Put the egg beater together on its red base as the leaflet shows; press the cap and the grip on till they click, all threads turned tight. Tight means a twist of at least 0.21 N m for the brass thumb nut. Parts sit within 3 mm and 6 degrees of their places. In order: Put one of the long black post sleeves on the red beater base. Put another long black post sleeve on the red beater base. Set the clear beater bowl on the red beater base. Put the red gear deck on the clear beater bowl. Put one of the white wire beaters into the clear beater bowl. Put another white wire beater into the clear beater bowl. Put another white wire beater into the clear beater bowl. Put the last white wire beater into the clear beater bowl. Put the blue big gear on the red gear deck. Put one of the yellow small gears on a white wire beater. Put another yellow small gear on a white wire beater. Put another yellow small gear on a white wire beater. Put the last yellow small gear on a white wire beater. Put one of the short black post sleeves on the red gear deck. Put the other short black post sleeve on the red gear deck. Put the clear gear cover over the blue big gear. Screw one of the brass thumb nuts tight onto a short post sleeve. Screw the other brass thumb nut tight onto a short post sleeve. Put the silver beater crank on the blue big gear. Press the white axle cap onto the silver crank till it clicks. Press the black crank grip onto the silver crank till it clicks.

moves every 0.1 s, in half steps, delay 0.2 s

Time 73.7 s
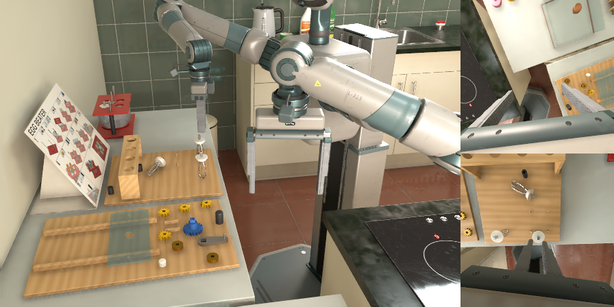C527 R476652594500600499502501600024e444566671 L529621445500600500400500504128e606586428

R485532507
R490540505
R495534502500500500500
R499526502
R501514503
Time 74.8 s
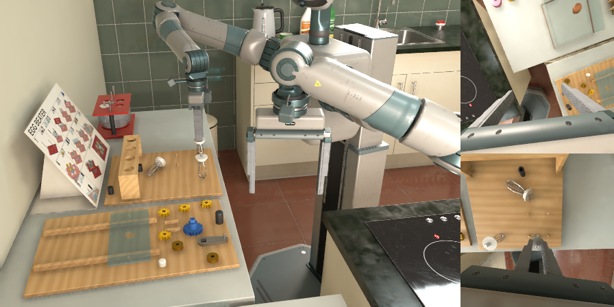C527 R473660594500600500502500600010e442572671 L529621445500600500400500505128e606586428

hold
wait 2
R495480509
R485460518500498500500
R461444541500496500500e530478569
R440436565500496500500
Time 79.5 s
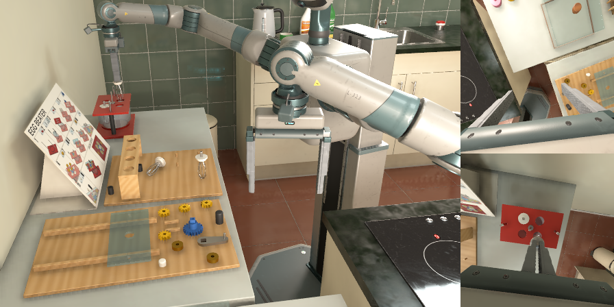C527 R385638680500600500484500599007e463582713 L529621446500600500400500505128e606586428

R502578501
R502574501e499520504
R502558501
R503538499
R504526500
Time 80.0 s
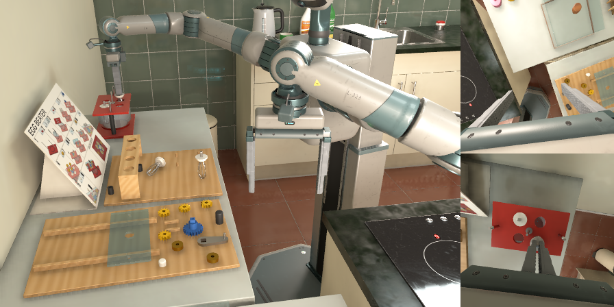C527 R385651680500600500484500599007e463587715 L529621446500600500400500505128e606586428

R502514501
hold
R502500501
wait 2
R502500501500500500517
hold
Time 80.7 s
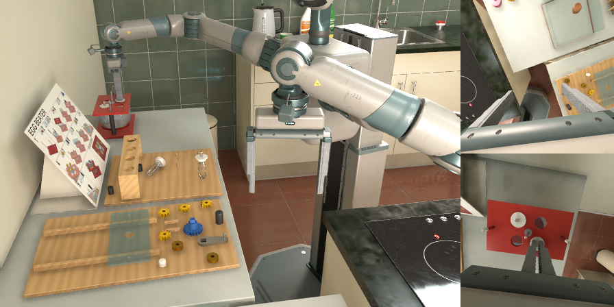C527 R385655680500600500484500599007e463588715 L529621446500600500400500505128e606586428

hold
hold
R502486501
R502466501
R510444489
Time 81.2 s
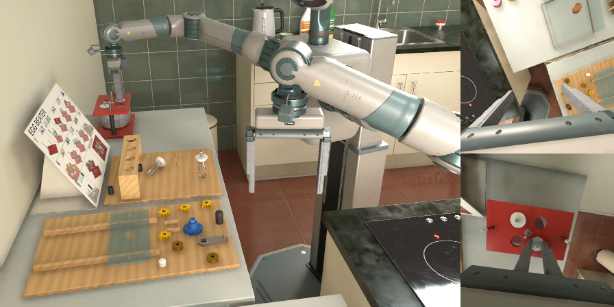C527 R385655680500600500484500599024e463588715 L529621446500600500400500505128e606586428

R526426471
R545430446
R565448422
R580470406e506484502
R587486398e503484499
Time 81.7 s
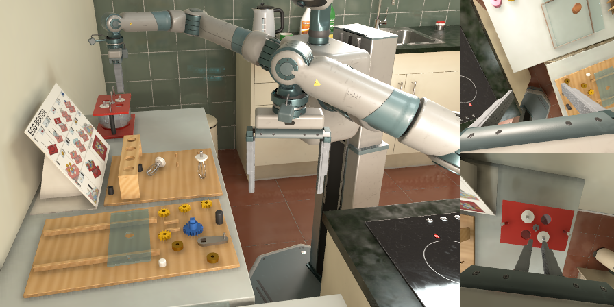C527 R391642673499600500484500599024e464584716 L529621446500600500400500505128e606586428

R588494394
R589498392
R589500392
R589502392
R589504392e475482465
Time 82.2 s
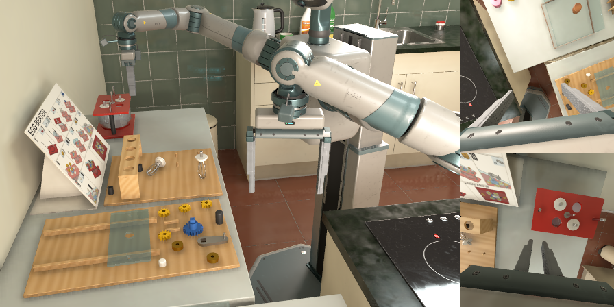C527 R411641648499600501484499599024e464582715 L529621446500600500400500505128e606586428

R589506392e471476457
R589506392e469474452
R591506393e465472444
R589508392
R589508392
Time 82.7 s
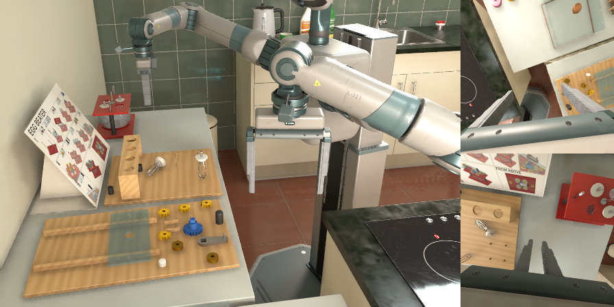C527 R429642625499600501484499599024e458577706 L529621445500600500400500505128e606586428

R588510394
R588512394e457474409
R588512394e459470404
R588512394e460470394
R588512394e462474384
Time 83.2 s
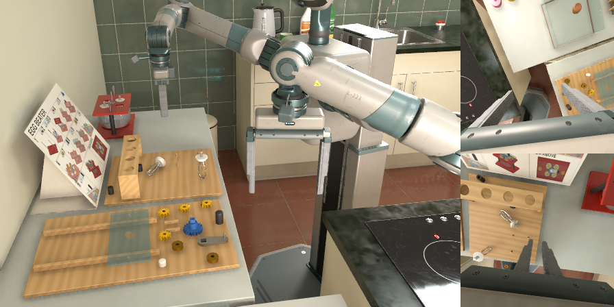C527 R446644604499600501484499599024e449571688 L529621445500600500400500505128e606586428

R587514396e467474377
R587516396e471478370
R587518398e479478366
R587520398
R586520400498498499500
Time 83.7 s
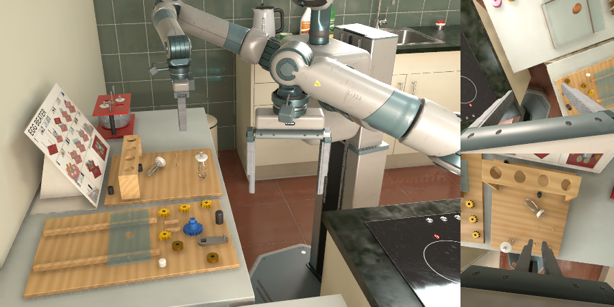C527 R464648581500600501484499599024e442564661 L529621445500600500400500505128e606586428

R575520413
R560516430
R539512457
R520506480
hold
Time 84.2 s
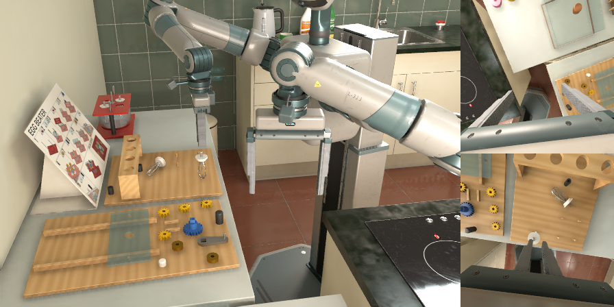C527 R479652562500600501483499599024e442563636 L529621445500600500400500505128e606586428

hold
hold
hold
hold
hold
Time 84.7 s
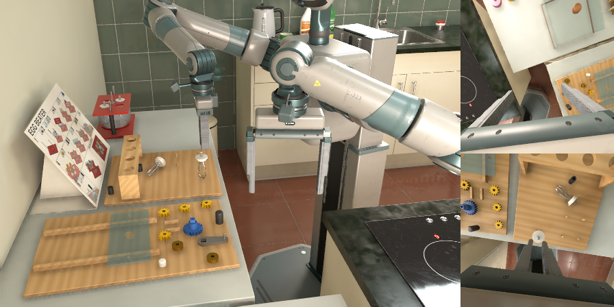C527 R480652562500600500483500599024e442563635 L529621445500600500400500505128e606586428

R500498504
R500498506
hold
hold
hold
R491508501
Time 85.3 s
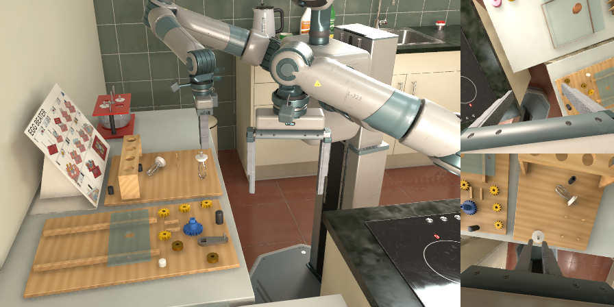C527 R479652562500600500483500599024e442563636 L529621445500600500400500505128e606586428

R485520501
R484532503
R490538503
R497536503
R501526503
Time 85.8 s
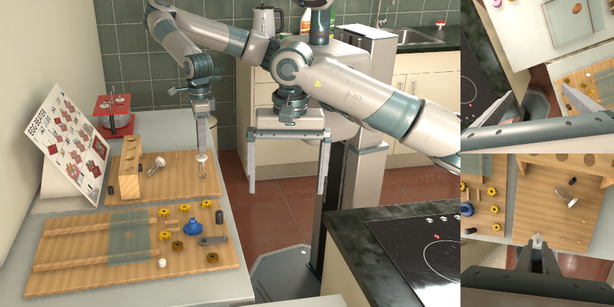C527 R477658562500600500483500599024e440567636 L529621445500600500400500505128e606586428

R501514503
hold
hold
hold
R501500503500500500476
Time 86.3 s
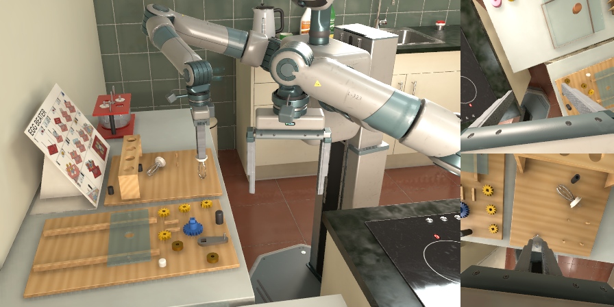C527 R477660562500600500483500599024e440569635 L529621445500600500400500505128e606586428

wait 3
R501498503
hold
hold
R491484512
R480468525e503482539
R456452550e505476579
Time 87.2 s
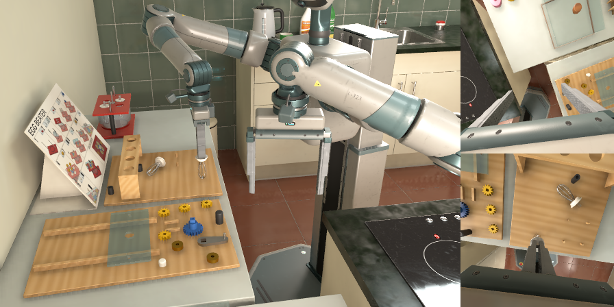C527 R477660562500600500483500599007e440569635 L529621445500600500400500505128e606586428

R436446575e507482609
R421444592e512488630
R415446599e516494636
R411448602
R412450600
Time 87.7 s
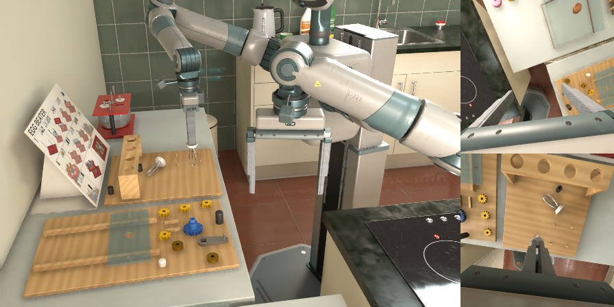C527 R463649577500600499483501599007e442565658 L529621446500600500400500505128e606586428

R412450600
R411452602
R411452603e534512598
R411454603e536510588
R411456602e534510576
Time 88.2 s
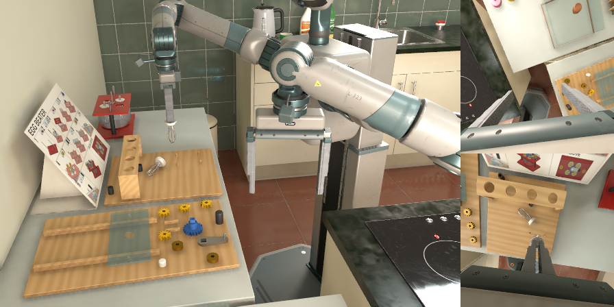C527 R446640596500600500483501599007e448568684 L529621445500600500400500505128e606586428

R409458601e531512567
R409458601e528514557
R409460603502502501500e525512548
R409460603e523510541
R409460603
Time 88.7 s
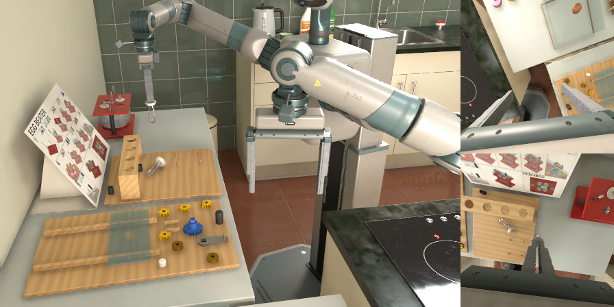C527 R426631618501600499483501599007e455570699 L529621445500600500400500505128e606586428

R409462603
R409464603
R409468603
R408470605
R406472604e496496492
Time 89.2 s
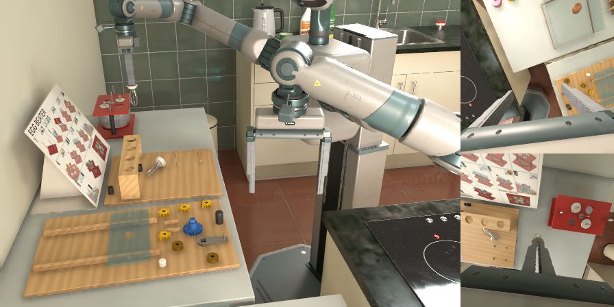C527 R406623640501600499484501599007e459573705 L529621446500600500400500505128e606586428

R406476604e491492484
R406482604e484492475
R406490604e478494466
R407504602
R414520594
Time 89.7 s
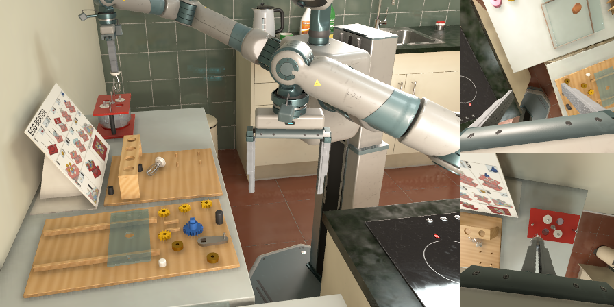C527 R384618664501600499484501599007e457572702 L529621446500600500400500505128e606586428

R436534570
R461542543
R480530520
hold
hold
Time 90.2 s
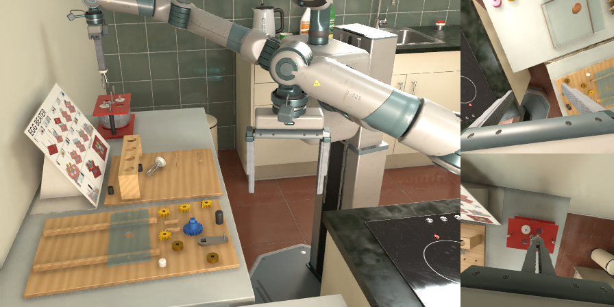C527 R371624678501600500484500599007e453575697 L529621446500600500400500505128e606586428

hold
hold
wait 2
R505498498
hold
hold
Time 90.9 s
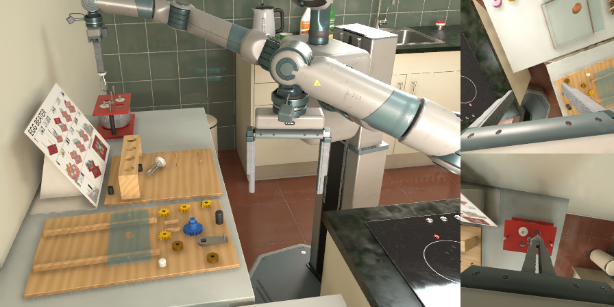C527 R371625678500600500484500599007e452575697 L529621446500600500400500505128e606586428

R503498499
hold
hold
R502514501
R503532499
R502546501
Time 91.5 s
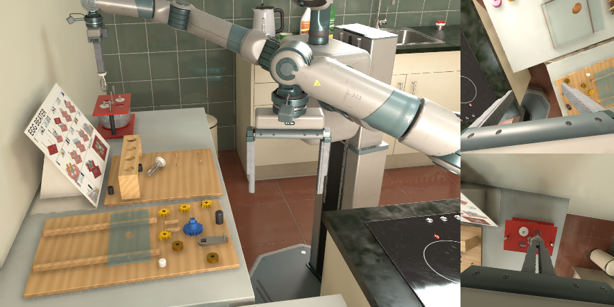C527 R371625678500600500484500599007e452575697 L529621446500600500400500505128e606586428

R502550501
R502542501
R504536501
R504536501
R503544499
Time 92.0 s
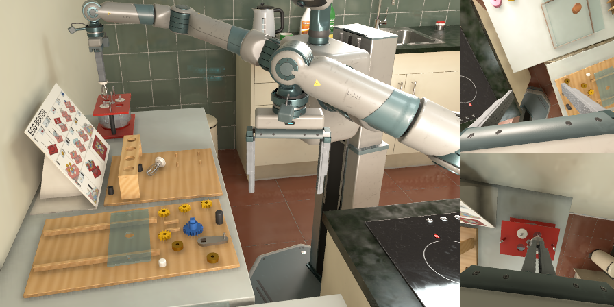C527 R371635678500600500484500599007e453580699 L529621446500600500400500505128e606586428

R503564499
R502578501
R502574501
R502558501
R502540501
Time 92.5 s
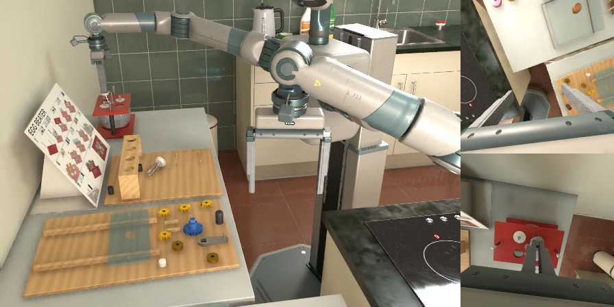C527 R371650678500600500484500599007e453586701 L529621446500600500400500505128e606586428

R504526500
hold
R502504501
hold
hold
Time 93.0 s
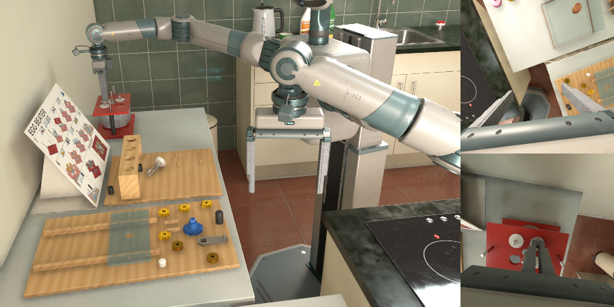C527 R371655678500600500484500599007e453588702 L529621446500600500400500505128e606586428

R502500501500500500517
hold
hold
hold
R503494499
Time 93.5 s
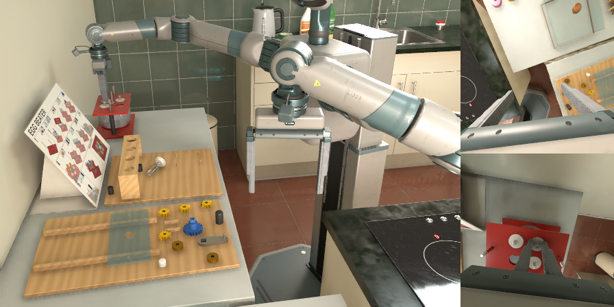C527 R371655678500600500484500599024e453588702 L529621446500600500400500505128e606586428

R503476499
R503454499
R505422498497496501500e501464492
R510402489495492502500
R534410461492484505500
R559438432487476506500
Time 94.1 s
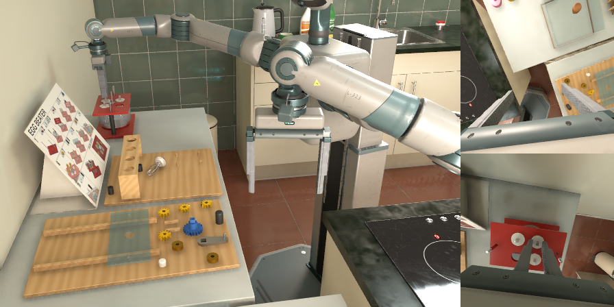C527 R371647677500600499483501599024e454583702 L529621446500600500400500505128e606586428

R578472409484470509500
R585498401481468510500
R587514398481468510500
R587524396481468510500e532520542
R587530396481468512500
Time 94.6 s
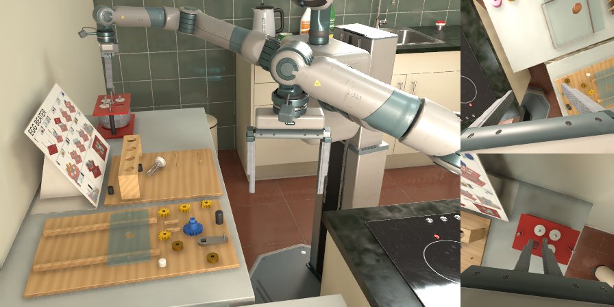C527 R384638662494599489464508593024e461584712 L529621446500600500400500504128e606586428

R587532396481468512500
R589536398483468513500
R586538400482468515500
R586542400482468515500
R584542399481468516500e507518509
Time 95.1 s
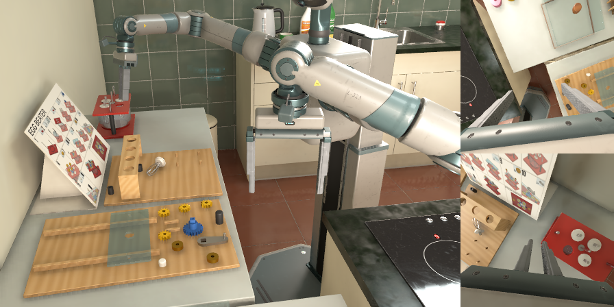C527 R402644640489596476443514581024e467589719 L529621446500600500400500505128e606586428

R584542399483468517500e501514503
R586544400482470519500e497514497
R585546401484470520500
R585546401484470520500
R583546403484470520500
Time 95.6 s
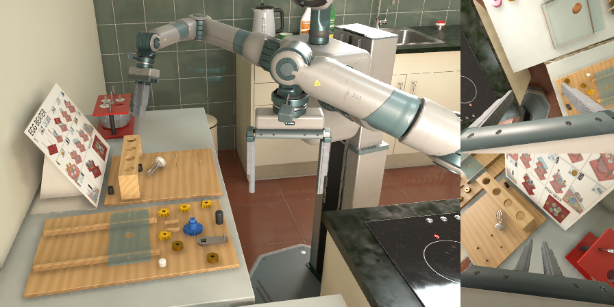C527 R419653618483591462424513564024e468592720 L529621446500600500400500505128e606586428

R583548403485470522500
R581550406485472522500e466526466
R577550411485474522500e461526456
R561544433489480517500
R542536456491486512500
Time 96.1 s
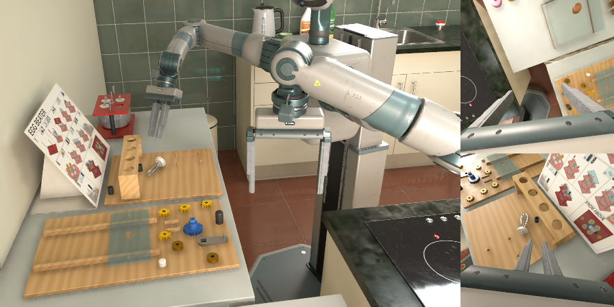C527 R436664597479584449411505545024e461597714 L529621445500600500400500505128e606586428

R522522480
R509510493
hold
hold
hold
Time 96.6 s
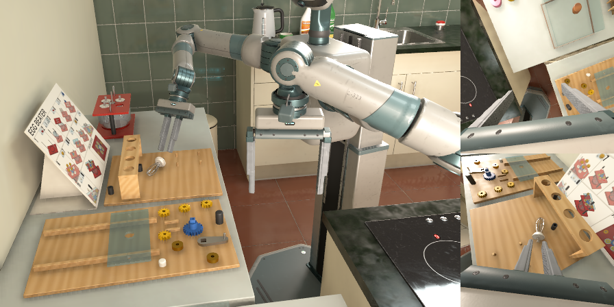C527 R443670590477580444408500538024e458600711 L529621446500600500400500505128e606586428

hold
hold
R500498504
hold
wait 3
R497508497
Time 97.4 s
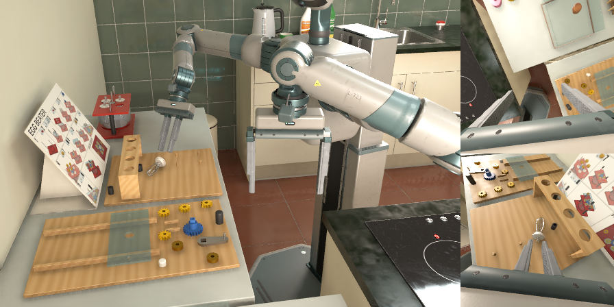C527 R443670590477580444408500538024e458600711 L529621445500600500400500505128e606586428

R493518491500498500500
R491526484
R492528482
R494524483
R497520486
hold
